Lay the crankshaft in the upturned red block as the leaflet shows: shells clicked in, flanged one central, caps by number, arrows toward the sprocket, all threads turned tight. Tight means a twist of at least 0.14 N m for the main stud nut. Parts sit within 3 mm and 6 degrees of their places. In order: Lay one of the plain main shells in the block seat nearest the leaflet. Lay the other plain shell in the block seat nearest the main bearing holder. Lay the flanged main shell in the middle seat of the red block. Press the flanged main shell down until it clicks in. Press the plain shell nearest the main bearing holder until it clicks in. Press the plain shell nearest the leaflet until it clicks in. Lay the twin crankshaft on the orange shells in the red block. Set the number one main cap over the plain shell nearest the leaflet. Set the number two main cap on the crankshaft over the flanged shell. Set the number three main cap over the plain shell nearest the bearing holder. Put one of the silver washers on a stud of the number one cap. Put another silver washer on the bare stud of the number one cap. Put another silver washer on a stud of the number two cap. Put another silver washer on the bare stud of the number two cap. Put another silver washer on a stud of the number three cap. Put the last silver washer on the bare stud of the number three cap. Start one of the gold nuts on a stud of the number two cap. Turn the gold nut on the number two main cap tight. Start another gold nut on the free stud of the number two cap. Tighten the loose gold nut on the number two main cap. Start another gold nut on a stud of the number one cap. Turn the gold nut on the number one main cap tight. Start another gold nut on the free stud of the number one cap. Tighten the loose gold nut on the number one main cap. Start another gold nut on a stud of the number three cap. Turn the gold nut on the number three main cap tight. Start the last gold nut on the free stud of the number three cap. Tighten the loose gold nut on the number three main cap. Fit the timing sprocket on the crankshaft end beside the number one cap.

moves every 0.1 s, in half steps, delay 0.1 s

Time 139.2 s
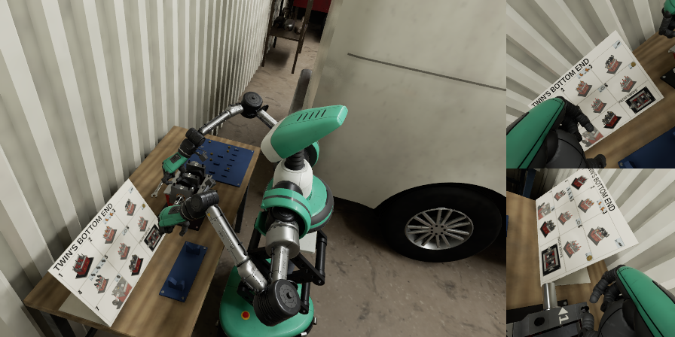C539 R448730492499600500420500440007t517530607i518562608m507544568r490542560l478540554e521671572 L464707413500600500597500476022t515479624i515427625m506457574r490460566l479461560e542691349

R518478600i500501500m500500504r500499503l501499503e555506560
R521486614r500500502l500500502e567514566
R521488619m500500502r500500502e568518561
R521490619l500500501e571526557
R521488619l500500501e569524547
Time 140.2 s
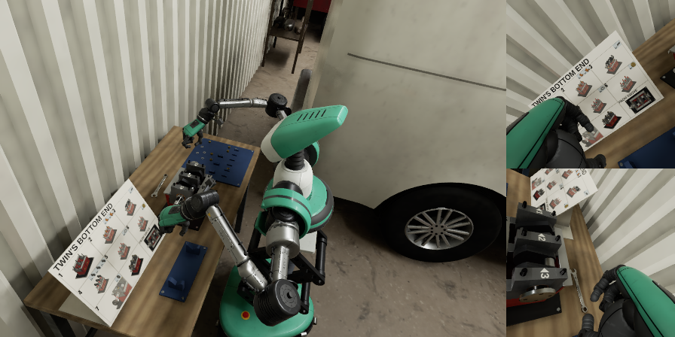C539 R459726555499600500420499440009t518529606i518564608m507543574r490540566l479539559e555682599 L464707413500600500597500476022t515479624i515427625m506457574r490460566l479461560e542691349

R517570596
R516580590
R514584586
R516586585
R516584585
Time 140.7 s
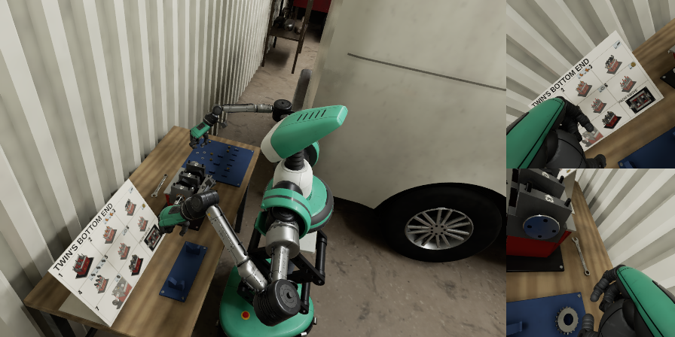C539 R464747580499600500420499440009t518529606i518564608m507543574r490540566l479539559e564690602 L464707413500600500597500476022t515479624i515427625m506457574r490460566l479461560e542691349

R515582584
R512582567
R509578547e488514497
R505564524
R502546510
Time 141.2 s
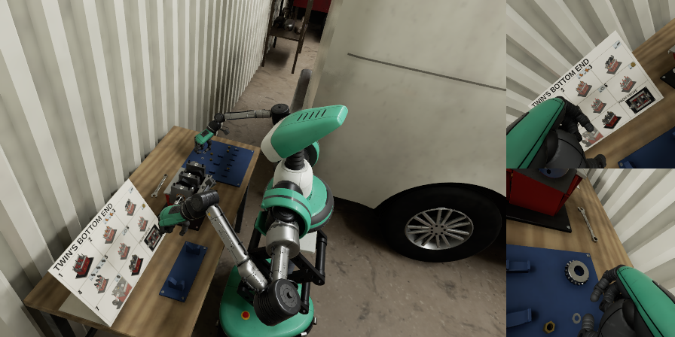C539 R467769598499600500420499440009t518529606i518564608m507543574r490540566l479539559e564696602 L464707413500600500597500476022t515479624i515427625m506457574r490460566l479461560e542691349

R501526502
hold
hold
hold
hold
R502512499500498500500
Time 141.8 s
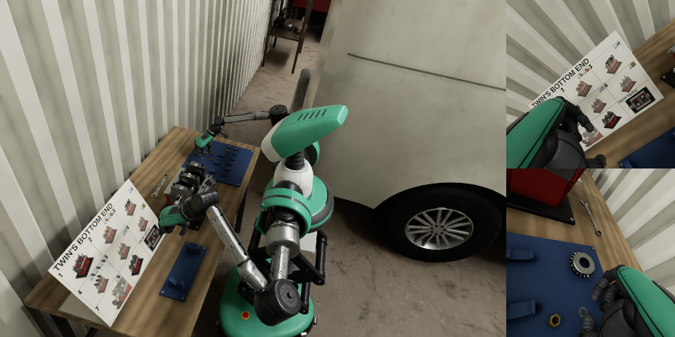C539 R467774599499600500420499440009t518529606i518564608m507543574r490540566l479539559e562698601 L464707413500600500597500476022t515479624i515427625m506457574r490460566l479461560e542691349

R502526499
R500528500
R500522500
R500510500
hold
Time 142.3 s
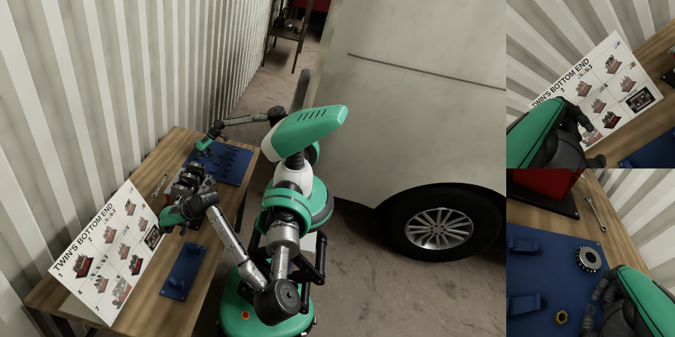C539 R467779598499600500420499439009t518529606i518564607m507543574r490540566l479539559e561700601 L464707413500600500597500476022t515479624i515427625m506457574r490460566l479461560e542691349

R502504499501500497500
hold
Rt500501500
Rt500503500i500498501
Rt500505500i500496501
hold
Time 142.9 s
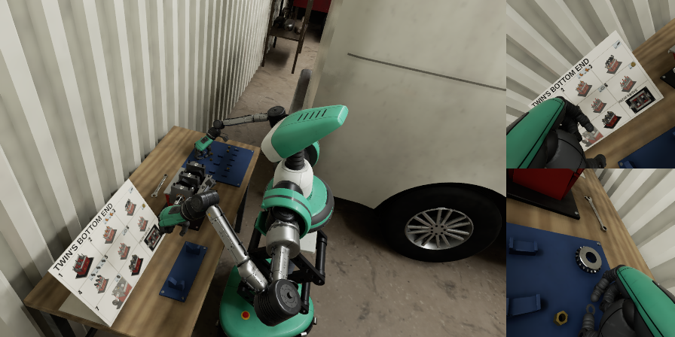C539 R467779598500600500420500440007t517531606i518563607m507543574r490540566l479539559e560700601 L464707413500600500597500476022t515479624i515427625m506457574r490460566l479461560e542691349

Rt500503500i500496500
Rt500502500i500496500
Rt500498500i500499500
R503504501t500500499i500498499m500501499r500500499l500500499
Rt501502498i501496498m500500497r500500497l501500497
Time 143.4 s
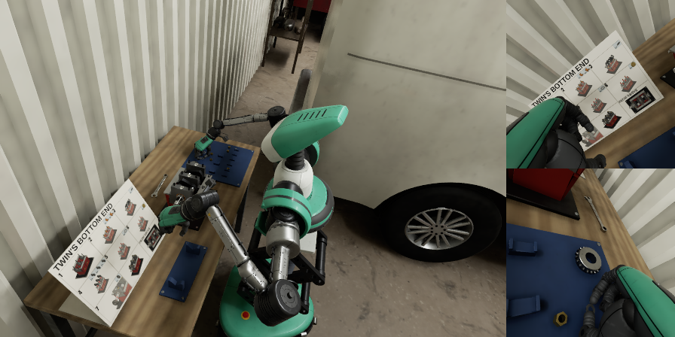C539 R467779598499600500420500440003t517534607i518560608m507543574r490540566l479539559e560700601 L464707412500600500597500476022t515479624i515427625m506457574r490460566l479461560e542691349

R503500501t501504498i501495498
R503490501i501496499m500500497r500500497
R500474500t500504498m500500497r500500497l501500498
R498452496t500505498i501495498m500500497l501500498
R498438492m500500497r500500497l500500498
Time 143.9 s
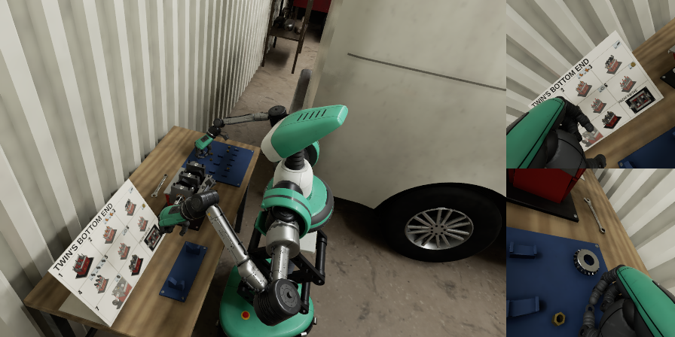C539 R467775598500600500420500439003t518533606i519559608m507543569r490540561l479539556e561699601 L464707413500600500597500476022t515479624i515427625m506457574r490460566l479461560e542691349

R500426471m500500497r500500497l500500498
R499418452e524472504
R499414432m500500497r500501498l500501498e517472503
R498412417500500500500e514476502
R498412410
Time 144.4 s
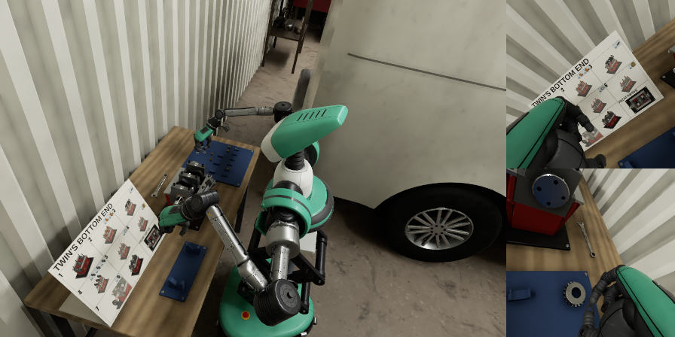C539 R467754586499600501420500440003t518533607i519559608m507543565r491540558l479540553e567693602 L464707413500600500597500476022t515479624i515427625m506457574r490460566l479461560e542691349

R498414412m500501498r499501499l500501499
R498414412
R498416410
R496426402m500501500r500501499l500501499
R496438393e465468488
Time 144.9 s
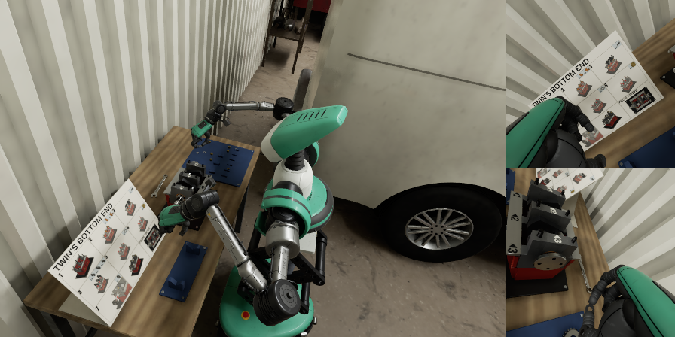C539 R466731562499600501420500440003t518533607i519559608m507544563r490542557l478541552e565687602 L464707413500600500597500476022t515479624i515427625m506457574r490460566l479461560e542691349

R497456386e457464485
R497472382e451466481
R498488379e442470475
R497500377e440470471
R497506377e434470463
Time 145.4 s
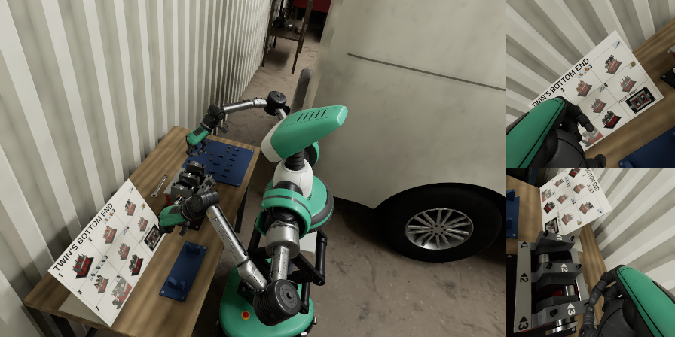C539 R465722529500600501420500440004t518533607i519559608m507545563r490542556l478542551e552678597 L464707413500600500597500476022t515479624i515427625m506457574r490460566l479461560e542691349

R498506379e430472455
R500506383e431472448
R499506390e436472444
R498506406e447478448
R497506424
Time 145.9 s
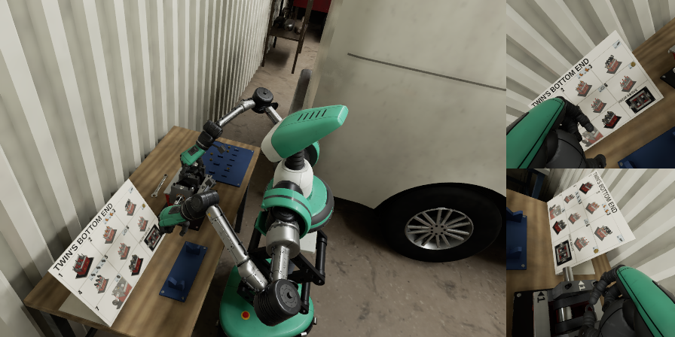C539 R465724498500600501420500440004t518533607i519559608m507545563r490542556l478542551e534670584 L464708413500600500597500476022t515479624i515427625m506457574r490460566l479461560e542691349

R499516452
R500524476
R500518491
hold
hold
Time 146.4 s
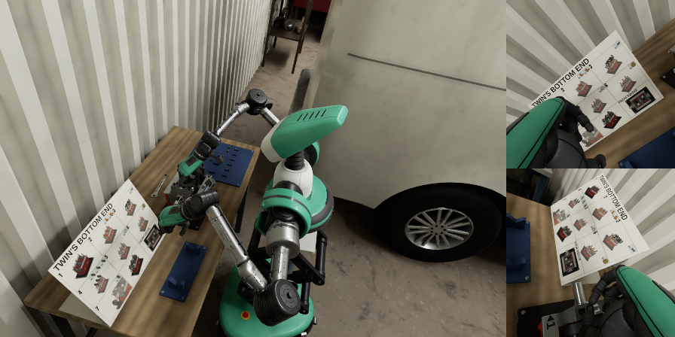C539 R464728488499600501420500440004t518533607i519559608m507545563r490542556l478542551e526669576 L464707413500600500597500476022t515479624i515427625m506457574r490460566l479461560e542691349

hold
R500502500
R499506498
R499508498498500501500
R499508498
R500508500
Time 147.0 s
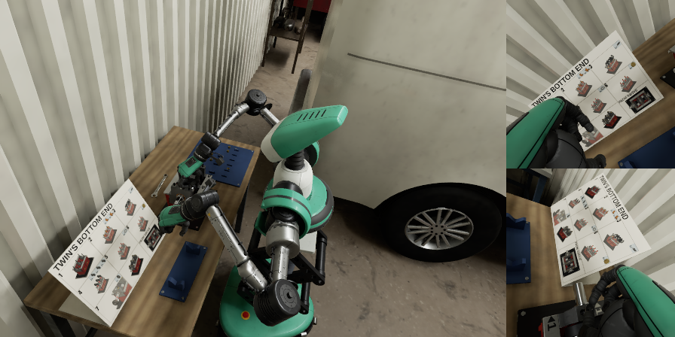C539 R464730488499600500420499440004t518533607i519559608m507545563r490542556l478542551e526670576 L464707413500600500597500476022t515479624i515427625m506457574r490460566l479461560e542691349

R500510500
R500510500
R502510499
R502510499
R500510500
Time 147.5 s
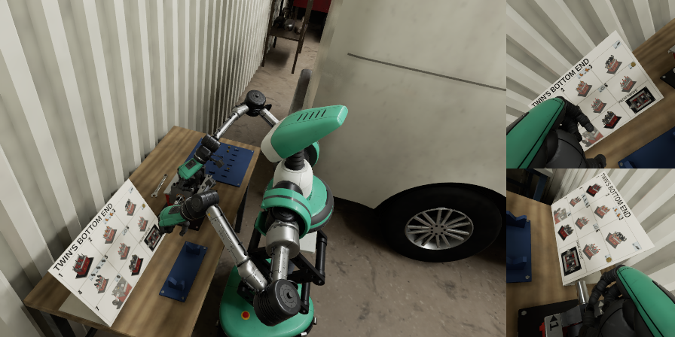C539 R464732488499600500420499440004t518533607i519559608m507545563r490542556l478542551e525671576 L464707413500600500597500476022t515479624i515427625m506457574r490460566l479461560e542691349

R500508500
R500508500
R500508500
hold
R500500500
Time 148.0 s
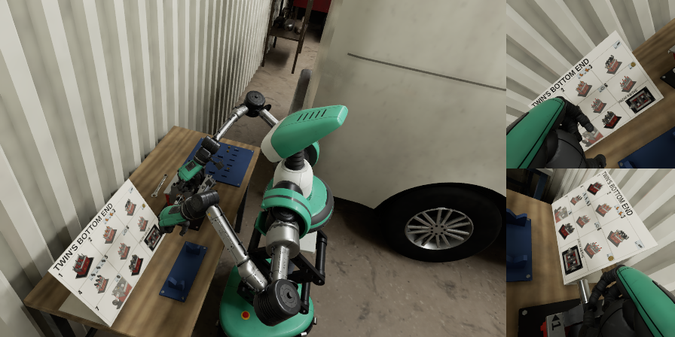C539 R464734488499600500420499440004t518533606i519559608m507545563r490542556l478542551e525672576 L464707413500600500597500476022t515479624i515427625m506457574r490460566l479461560e542691349

hold
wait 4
R500500500500502500500t500503499i500497499
Rt500501500i500499500
Rt500499500i500501500
R501496502t500498500i500502500
